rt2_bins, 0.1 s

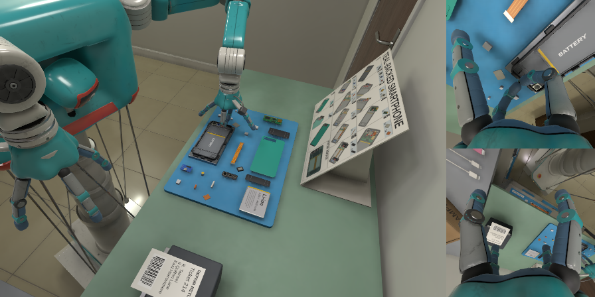R 356 -150 223, 0 0 -100, 0 100 0, 126, tips 0 -73 123, 72 0 123, 0 72 123, -72 0 123. L 332 351 42, 1 0 -100, 29 -96 0, 2, tips 0 8 111, 90 0 114, 0 -8 111, -90 0 113. Camera 692 -221 592, -38 60 -70, 81 59 6

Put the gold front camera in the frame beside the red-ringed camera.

0 128 128 128 128 128 128 0 128 128 128 128 128 128 128 128 128 128 128 128 128 128 127 128 128 128 255 128 128 128 128 128 128 128 128 128 128 128 128
